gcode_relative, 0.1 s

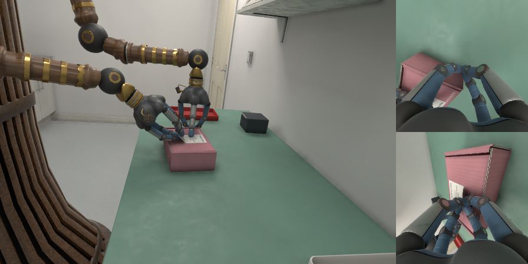R 542 -58 952, 78 9 -62, -51 65 -56, 2, tips 0 -7 179, 12 2 179, 1 14 178, -11 3 180. L 610 106 917, -1 -5 -100, 13 99 -5, 132, tips 0 10 179, 12 -1 180, 0 -142 159, -12 -1 180. Base. Camera 483 -849 1266, 15 92 -36, 99 -12 9

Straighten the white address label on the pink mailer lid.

T1 G91 G1 X-0.2 Y0.1 Z1.0 A-0.2 B0.5 C0.0 S3.1
T2 G91 G1 X-0.4 Y0.0 Z-0.9 A0.0 B0.0 C0.0 S116.6
T2 M100 (middle) -0.6 2.4 0.6
